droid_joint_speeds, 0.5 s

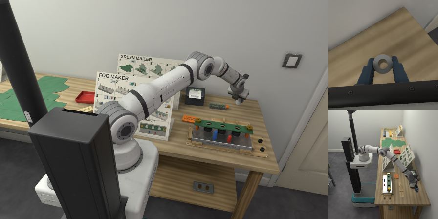R joints 38 71 52 14 22 -21, 747 -506 57, 52 -28 -81, -48 -88 0, 32. Torso joints 588. Base. Camera -433 -248 734, 81 15 -57, 20 -98 3

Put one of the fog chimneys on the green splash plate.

[0.25, -0.52, 0.93, 1.22, -0.06, -1.71, 1.00, 0.000, 0.000, 0.000, 0.000]
